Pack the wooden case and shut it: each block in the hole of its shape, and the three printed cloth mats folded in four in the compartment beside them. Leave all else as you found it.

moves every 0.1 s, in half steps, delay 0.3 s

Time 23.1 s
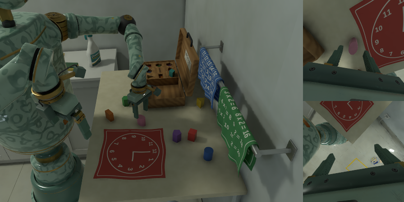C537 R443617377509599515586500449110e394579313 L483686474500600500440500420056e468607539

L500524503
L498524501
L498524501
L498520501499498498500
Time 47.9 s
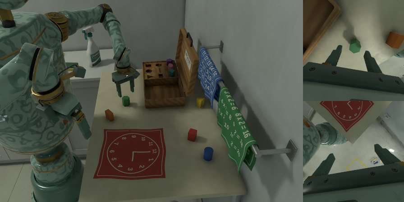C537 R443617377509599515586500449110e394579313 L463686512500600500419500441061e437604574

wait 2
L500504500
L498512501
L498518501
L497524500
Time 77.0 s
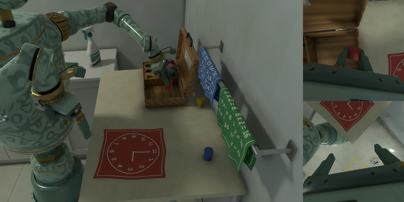C537 R443617377509598515586500449110e394579313 L516672516541591490476500403030e444600570

L473498583500488500500
L473498583500490500500
L471498584500490500500
L471498584500490500500
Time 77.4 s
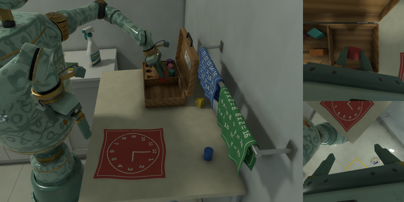C537 R443617377509598515586500449110e394579313 L509672535542591493484500401030e431599578

L471500584500490500500
L471500584501488502500
L471498584501488502500
Re500498500 L471498584500488500500e454500508
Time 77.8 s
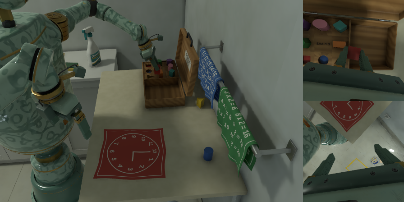C537 R443617377509598515586500449110e394579313 L503671553542590496491500400030e418597582

L473500583502490499500
L473502580502490499500
L477508575500492500500
L483512566500494500500
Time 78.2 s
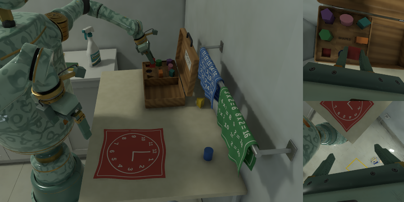C537 R443617377509598515586500449110e394579313 L496671571542591500500500400030e407595584

L488522552
L495530538500498500500
L498530521500498500500
L500528510
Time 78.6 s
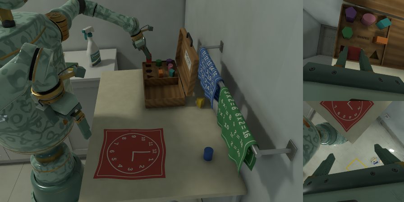C537 R443617377509598515586500449110e394579313 L491673588542591502506500400030e402595585

L498522504
L498514501
hold
hold
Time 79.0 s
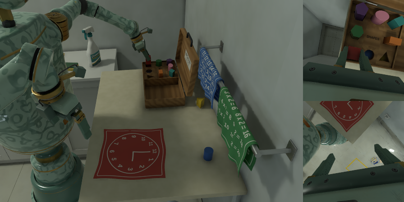C537 R443617377509599515586500449110e394579313 L490680593542591503507500400030e404595585

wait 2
L500500497
L500502497
L500504497
L500506497
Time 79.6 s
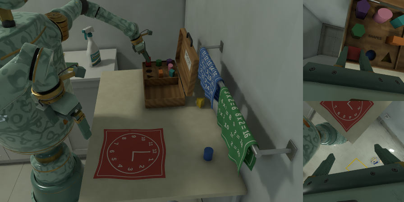C537 R443617377509599515586500449110e394579313 L490682594542591503507500400030e405596585

L499510498
L500512500
L500514500
L500514500
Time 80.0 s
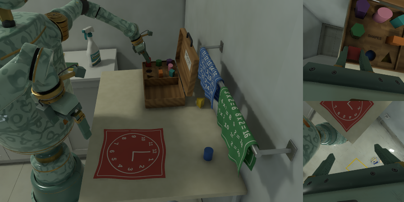C537 R443617377509599515586500449110e394579313 L490683593542591503507500400030e406596585

L500512500
L500508500
hold
hold
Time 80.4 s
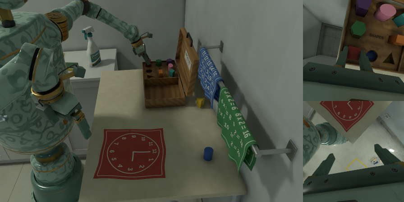C537 R443617377509598515586500449110e394579313 L490686593542591503507500400030e408596584

L500500500500500500510
L500500500500500500508
hold
hold
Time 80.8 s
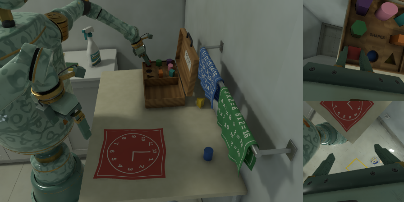C537 R443617377509598515586500449110e394579313 L490687593542591503507500400030e408596584

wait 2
L500494500
L500488500
L499478498
L496468498500502500505
L492458489499504498500e467500506
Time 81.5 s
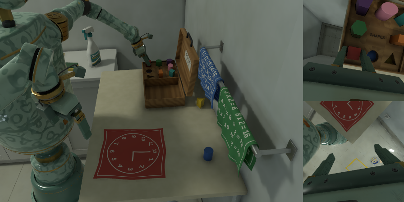C537 R443617377509599515586500449110e394579313 L490686593542591503507500400038e408596584

L486454480499506498506
L484456474500510497500
L485462472502510499500
L487472475500508500500
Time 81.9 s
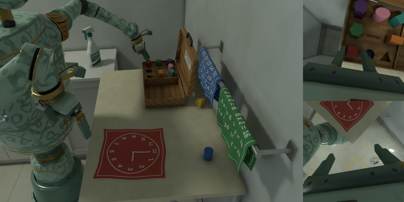C537 R443617377509599515586500449110e394579313 L490680592542590502506500400043e403596585

L491482484
L494490492499502498500
L496498498500502500503
hold
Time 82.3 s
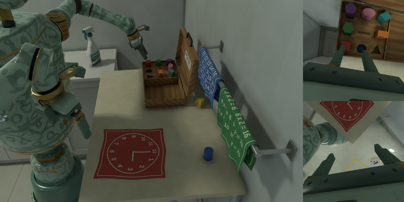C537 R443617377509599515586500449110e394579313 L487672586544590500499500400048e396594585

hold
hold
hold
B500500495
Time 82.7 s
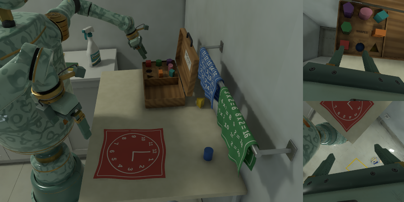C537 R443617377509599515586500449110e394579313 L486671585544590499498500400051e395594585

B500500481
B500500463
B500500450
B500500445
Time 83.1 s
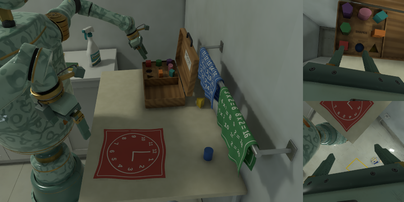C537 R442617376509599514585500448110e393579313 L487671584544590499497500400051e396594585

L500498500 B500500448
B500500459
B500500476
hold
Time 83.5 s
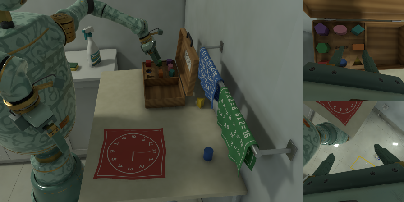C537 R430617366511598513576500435110e374579312 L507671565543590492482500402051e414594581

hold
hold
hold
hold
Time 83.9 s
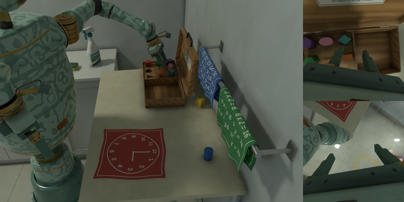C537 R425617363512598512572500431110e363579313 L513671557542590490476500403051e425594577

L502500489
L504500478
L507502461500502500500
L511502446500504500500
L517502430499506498500
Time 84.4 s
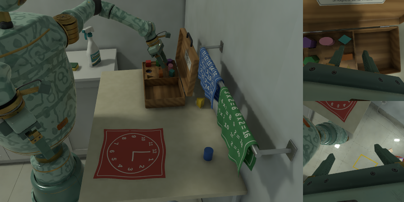C537 R425617363512599512572500431110e363579313 L513671556542590490476500403051e425594577

L517502420499504498503
L516504415499504498500
L517504417500506497500
L519504416
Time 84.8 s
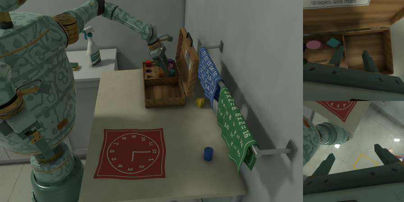C537 R425617363512599512572500431110e363579313 L516671545542590488473500404051e431594576

L519504416499504498500
L517502417499506498500
L517502417499506498503
L516504415499506498500
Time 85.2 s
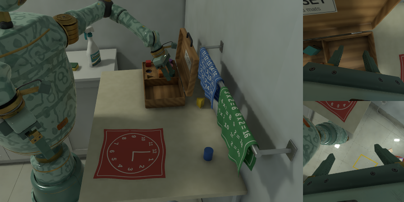C537 R425617363512599512572500431110e363579313 L520672526543589487470501405054e442596572

L516504415
L517502417499504498500e557506455
L517502417499506498500
L517502417499506498500
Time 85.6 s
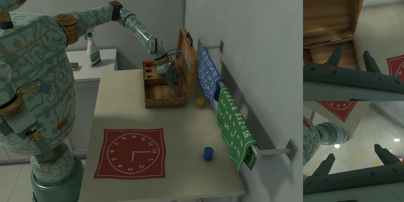C537 R425617363512599512572500431110e363579313 L525673508544589484466500406057e454599565

L517504417499504498503
L517504417499504498500
L516504415499506498500
L515502416499506498500
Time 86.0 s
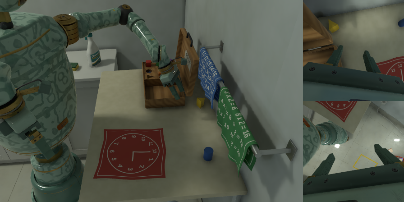C537 R425617363512599512572500431110e363579313 L529674489544588482463500407057e467601554

L516502418499504498500
L517502417499504498500e535504431
L517504417499506498503e533500428
L517502417499506498500e527506427
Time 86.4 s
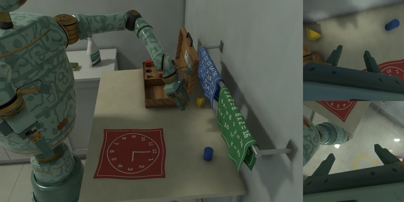C537 R425617363512599512572500431110e363579313 L533675471544588480459500409060e476603541

L517502417499504498500
L517504420499504498500
L519508423499504498500
L523512432499504498500
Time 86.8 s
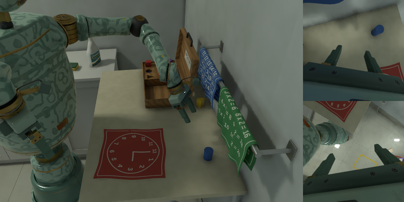C537 R425617363512599512572500431110e363579313 L538676452544587478456500410063e484604525

L526516440
L529522448
L533524453
L530524459
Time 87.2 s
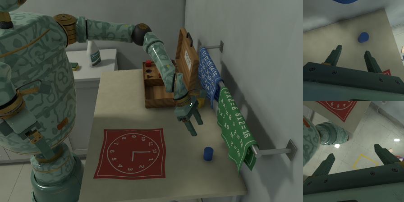C537 R425617363512599512572500431110e363579313 L543678435544587477453500412063e487608509

L526520467
L518514480
L511506488
L505504494
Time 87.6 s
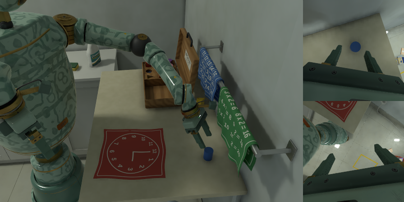C537 R425617363512599512572500431110e363579313 L549684425544587477453500412063e486613493

hold
hold
hold
L500504503
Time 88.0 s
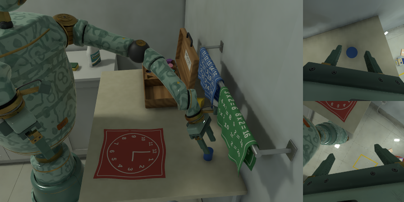C537 R425617363512599512572500431110e363579313 L552686421544587477453500412063e484615486

L501510502
L501518502
L500522500
L500526503
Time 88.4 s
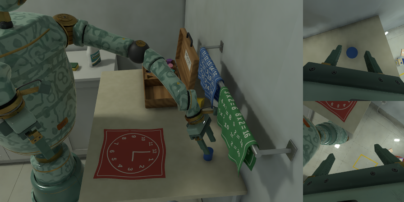C537 R425617363512598512572500431110e363579313 L552687421544587477453500412063e484615486

L498526501
L500520500
L501514502
hold
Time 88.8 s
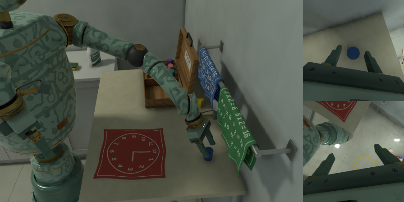C537 R425617363512599512572500431110e363579313 L553692422544587477453500412063e483618484

L498500501
hold
hold
L500498500500500500494
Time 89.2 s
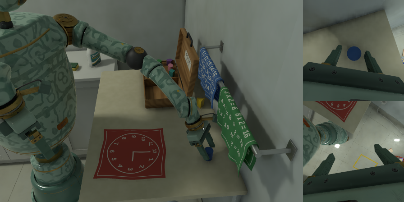C537 R425617363512599512572500431110e363579313 L553695422544587477453500412063e482620483

hold
L500500500500500500494
hold
L498500501500500500494
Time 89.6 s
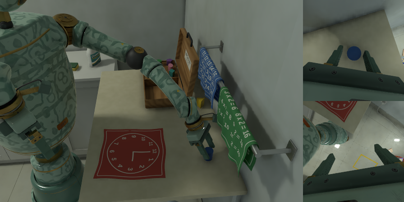C537 R425617363512599512572500431110e363579313 L553695422544587477453500412057e482620483

L498498501
L498498501500500500494
L500498500
L500498500500500500494
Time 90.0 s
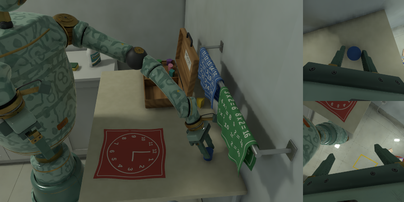C537 R425617363512599512572500431110e363579313 L553695422544587477453500412045e482620483

hold
L500500500500500500494
hold
hold
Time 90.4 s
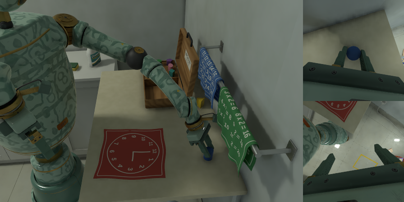C537 R425617363512598512572500431110e363579313 L553695422544587477453500412035e482620483

hold
L498492501
L495484503
L489474512e517476535
L482466523e520468552
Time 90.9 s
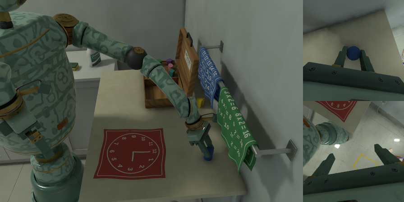C537 R425617363512598512572500431110e363579313 L553695422544587477453500412035e482620482

L468462535e519466572
L457460547500500500500e514466586
L450464557e508468592
L449466563e502470589
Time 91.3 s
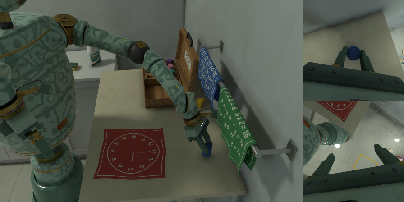C537 R425617363512598512572500431110e363579313 L551690424544587477453500412035e485616490

L452472571
L457474574
L463480580
L468484583
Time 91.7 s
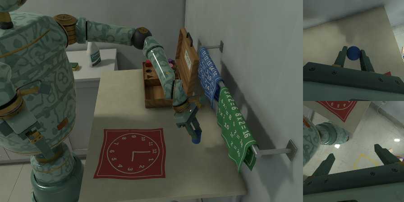C537 R425617363512598512572500431110e363579313 L540682435545586476453500412035e487609509

L471486584
L471486584
L471486587
L471486587
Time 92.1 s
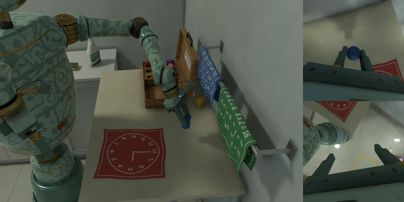C537 R425617363512598512572500431110e363579313 L532677452544586476453500412035e483605528

L472486586
L472488586
L471488584
L469490585
